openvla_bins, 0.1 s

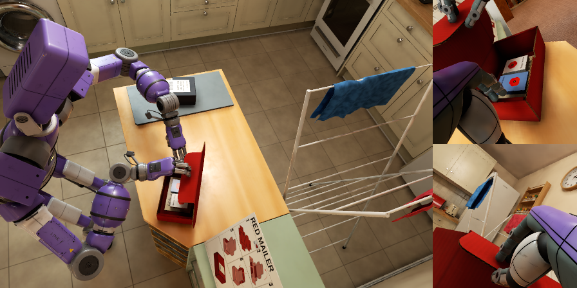R -118 92 1073, 68 24 70, 72 -40 -56, 16, tips 15 28 125, 20 54 125, 5 62 127, -14 62 125. L -180 40 1239, -12 60 79, -45 -75 49, 85, tips 15 3 124, 21 -97 126, 4 -97 126, -13 -97 122. Base. Camera 1986, 11 -50 -86

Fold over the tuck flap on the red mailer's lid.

128 131 132 128 128 128 17 128 128 128 128 129 127 129 129 128 128 128 128 128 128 128 128 128 128 229 128 128 128 128 128 128 128 128 128 128 128 128 128 128 128
